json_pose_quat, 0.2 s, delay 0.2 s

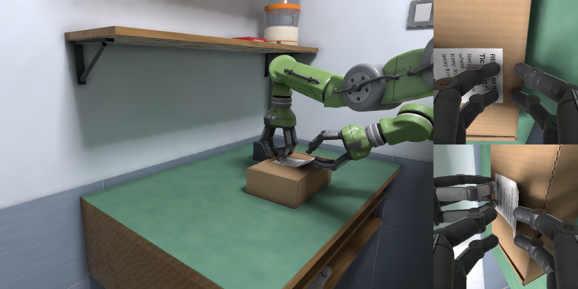R 443 -15 118, 87 15 -47, -46 -9 -88, 17, tips 18 -17 146, 18 16 146, -18 17 146, -18 -17 146. L 563 -11 95, 1 0 -100, 100 4 1, 14, tips 18 16 146, 18 -14 146, -18 -16 147, -18 14 147. Base. Camera 97 794 366, 65 -72 -26, -74 -67 1
{"right": {"position": [0.443, -0.015, 0.118], "rotation": [0.392, -0.660, 0.547, -0.334], "gripper": 0.017, "thumb": [0.018, -0.017, 0.146], "index": [0.018, 0.016, 0.146], "middle": [-0.018, 0.017, 0.146], "ring": [-0.018, -0.017, 0.146]}, "left": {"position": [0.563, -0.011, 0.095], "rotation": [0.005, 0.692, 0.722, 0.004], "gripper": 0.014, "thumb": [0.018, 0.016, 0.146], "index": [0.018, -0.014, 0.146], "middle": [-0.018, -0.016, 0.147], "ring": [-0.018, 0.014, 0.147]}, "base": [0.000, 0.000, 0.000]}

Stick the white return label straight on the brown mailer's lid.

{"right": {"position": [0.436, -0.015, 0.118], "gripper": 0.018, "index": [0.018, 0.017, 0.146], "ring": [-0.018, -0.017, 0.147]}, "left": {"position": [0.561, -0.010, 0.086], "rotation": [0.000, 0.692, 0.722, 0.000], "gripper": 0.006, "thumb": [0.018, 0.011, 0.144], "index": [0.018, -0.006, 0.143], "middle": [-0.018, -0.007, 0.143], "ring": [-0.018, 0.006, 0.144]}}
